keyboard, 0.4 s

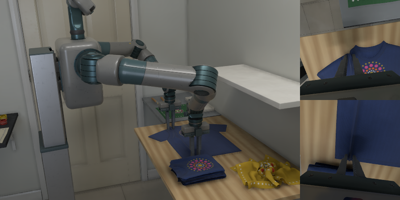R 190 750 1422, 0 100 1, 97 0 26, 20. L 90 750 1796, 0 100 0, 97 0 26, 20. Base. Camera 764, -1 30 95, 100 5 0

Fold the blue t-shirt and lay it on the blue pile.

R> s1 x6 L> a1 x6
